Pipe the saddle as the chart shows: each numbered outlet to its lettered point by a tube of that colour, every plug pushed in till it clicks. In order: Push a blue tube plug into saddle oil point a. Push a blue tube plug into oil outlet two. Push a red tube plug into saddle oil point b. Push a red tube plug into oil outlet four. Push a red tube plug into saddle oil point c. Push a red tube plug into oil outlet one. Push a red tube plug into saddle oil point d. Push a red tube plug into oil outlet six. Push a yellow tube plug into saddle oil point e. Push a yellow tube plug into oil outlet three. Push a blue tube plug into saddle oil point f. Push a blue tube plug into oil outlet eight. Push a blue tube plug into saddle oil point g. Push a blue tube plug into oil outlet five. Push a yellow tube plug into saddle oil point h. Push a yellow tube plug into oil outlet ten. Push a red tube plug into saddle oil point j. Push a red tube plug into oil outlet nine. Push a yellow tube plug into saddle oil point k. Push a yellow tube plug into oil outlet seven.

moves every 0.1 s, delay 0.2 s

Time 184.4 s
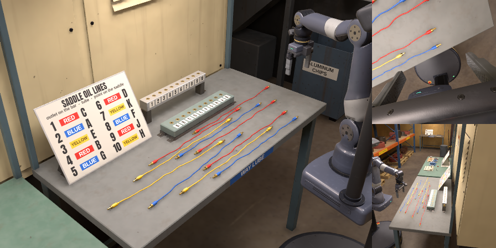C533 R627714685500600501580500560110e660640609

hold
B502504500
B509515500
R499500499 B516529500
B522539500
B526545500
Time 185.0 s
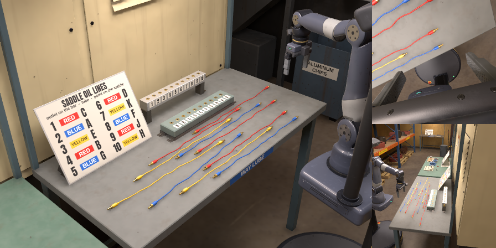C533 R623714685500600500580500560110e657640608

B526545500
B523539500
B516529500
B508515500
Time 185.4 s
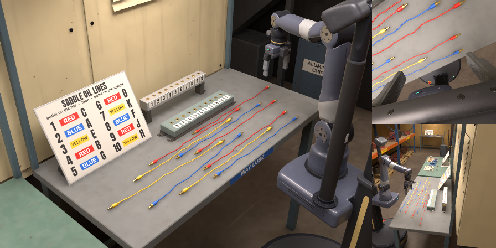C533 R600714682500600500580499560110e636640606

hold
hold
hold
hold
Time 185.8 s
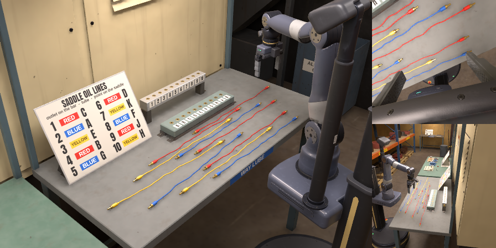C533 R594714681500600500580499560110e627640605

hold
hold
hold
R501502500
R501507500e500508500
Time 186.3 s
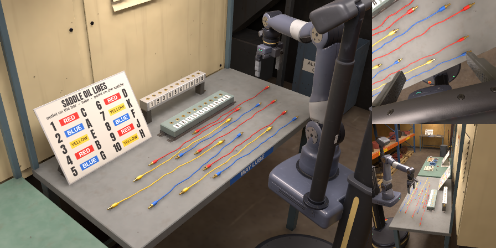C533 R594714681500600500580500560110e627640605

R500515500e500517500
R500521499e500522500
R500525499e500521500
R501525500e500520501
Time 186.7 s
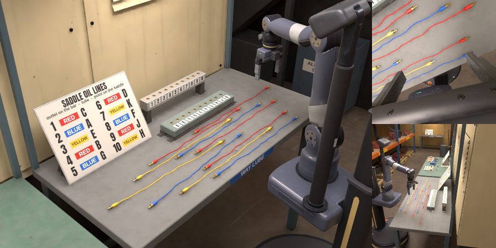C533 R594719681500600500580500560110e627643605

R501521500e500520501
R501519500e500520500
R500519500e500520500
R500519500e500520500
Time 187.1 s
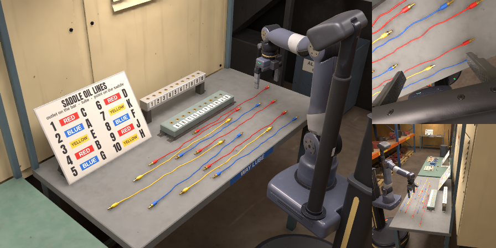C533 R594730681500600500580500560110e627653605

R500519500e500520500
R501519500e500520500
R501516500e500520499
R501510500e501517499
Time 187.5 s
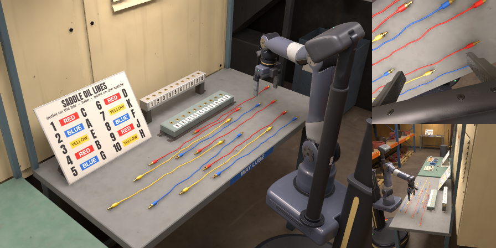C533 R594738681500600500580500560110e627662605

R500503499
hold
hold
hold
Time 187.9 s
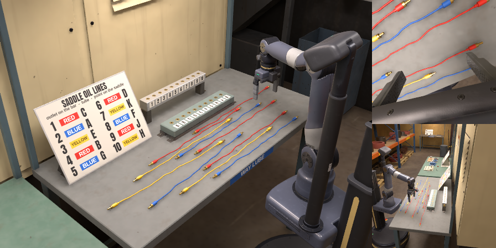C533 R594742681500600501580500560110e627668605

hold
R498501496498493498460
R494501490496486496460
R488503483494478494460
R484504476493472492460
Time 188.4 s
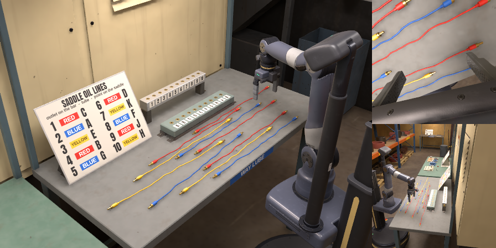C533 R593742680501600499578499563110e626668605

R481505472493470490460
R481505471494469489460
R480505471495469489460
R479505471496470489460
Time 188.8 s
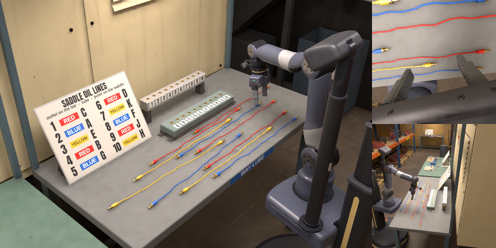C533 R586744671515599493548499588074e623669605

R480505471498470488468
R479505471499469488500
R479505471501470488500
R479507472502470488500
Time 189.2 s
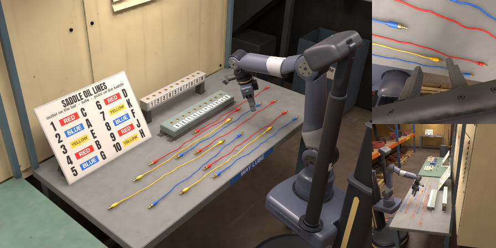C533 R577746658535594500502499600038e617669603

R479508472504470489500
R479510473505470490500
R480512474506470490500
R481516476507470491500
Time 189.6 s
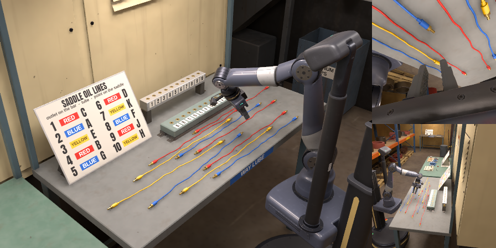C533 R567749645547585523457499590024e612670598

R486519483507472493500
R493520491507476494500
R498516498505485497500
R500510501502493499500
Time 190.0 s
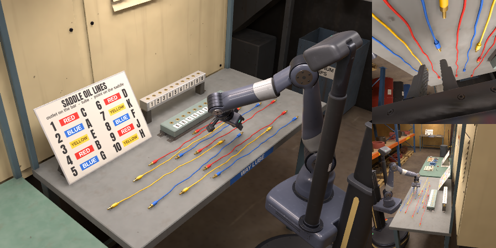C533 R559756635541575552422500562024e607670592

hold
R502501501
hold
hold
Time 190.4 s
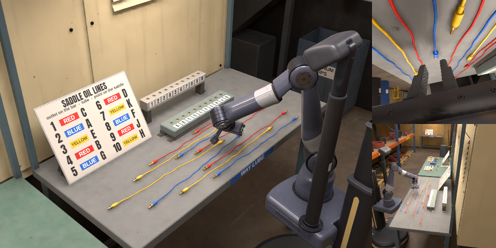C533 R558761634535570562413500549024e606671591

hold
hold
hold
R501499501
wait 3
R503504505500504500500
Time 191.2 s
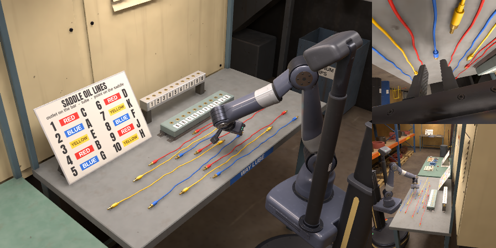C533 R558761635535571562413500550024e606670591

R504510511500509500500
R505514515500510500500
R506515517500509500500
R508512516500506501500
R510510513
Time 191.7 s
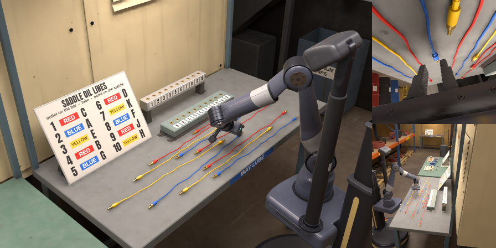C533 R560765639542570558419500558024e602672593

R507505507
R503501502
hold
hold
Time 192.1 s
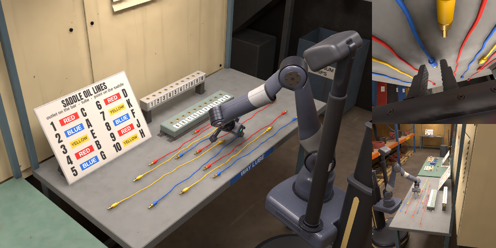C533 R562769644544571555422500563024e600673596

hold
R501501501
R501503501
R501504501
R501504501
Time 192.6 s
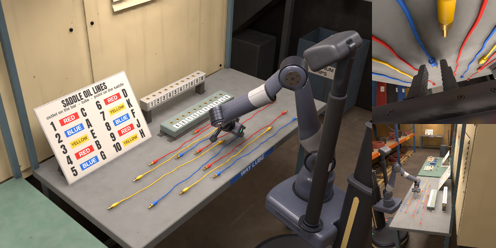C533 R563769644544571555422500562024e600673596

R501504500
R501503500
R501500500
hold
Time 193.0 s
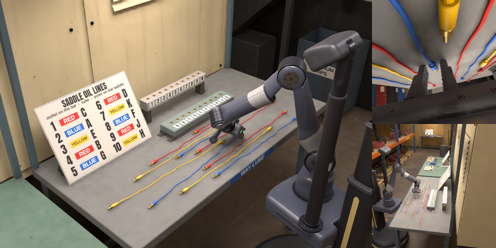C533 R563771645544571556422500562024e599674596

hold
hold
hold
hold
R501500500499500500476
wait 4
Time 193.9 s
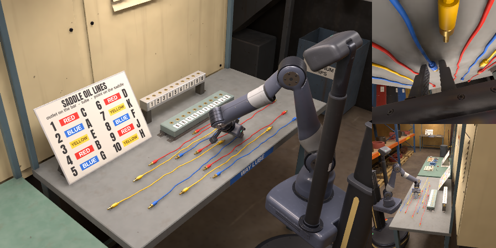C533 R563771645544571555422500562015e599674596

R501501500
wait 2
R501493500
R500484500499501501500
R493472501496505504500
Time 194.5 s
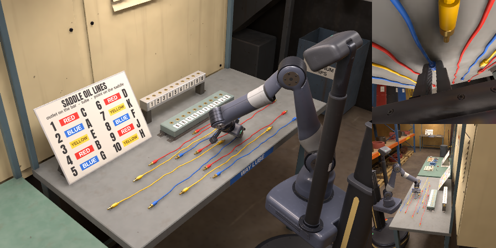C533 R563771644544571555422500562010e599674596

R485464501491509508500
R475463501486515515500
R467467501483520520500
R460472501482522523500
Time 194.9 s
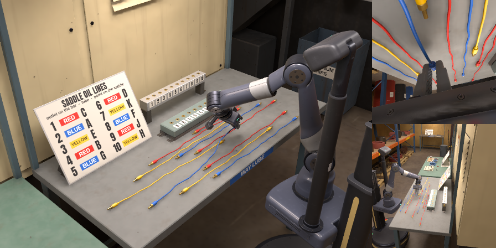C533 R558758644542580543429500570010e604672596

R456477501484522524500
R454480500487522525500
R452483500489522527500
R452485501491522528500
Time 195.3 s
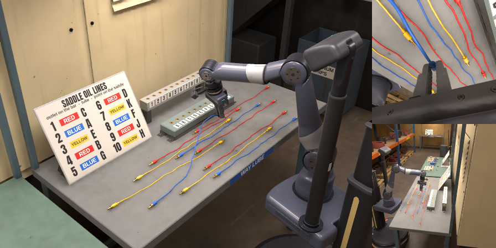C533 R540746645519598510455500590010e604673602

R451487502493522529500
R449491502496522530500
R449494503498522530500
R449500505501522529500
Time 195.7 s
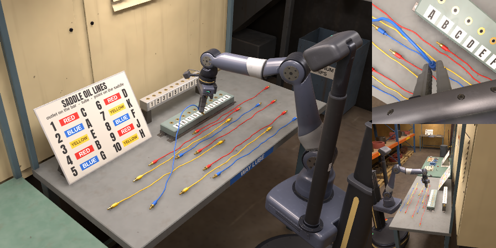C533 R518740645478598497487500599010e603673605

R452507507503522529500
R462516508504519525500
R475521509505514518500
R486520507503508511500
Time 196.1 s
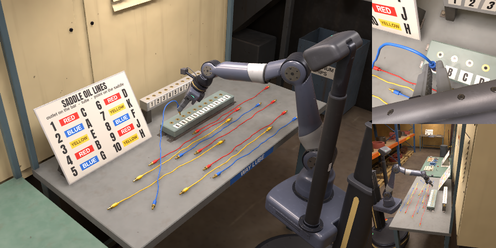C533 R496741648441580511519500598010e604673603

R495514503
R500507501501501501500
R501502500
hold
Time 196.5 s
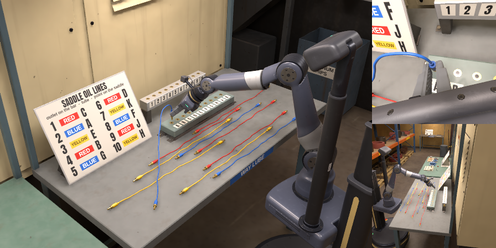C533 R490748650432571520529501596010e601674604

hold
R500506503
R499512505
R500511504
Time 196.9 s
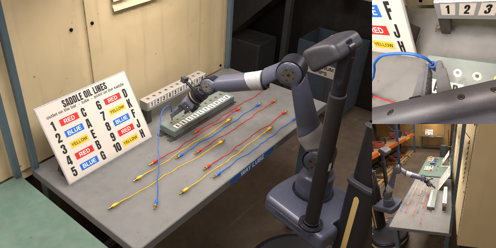C533 R490749650432570521529500596010e600674604

R501506501
R501505500
R501507500
R501508500500500499500
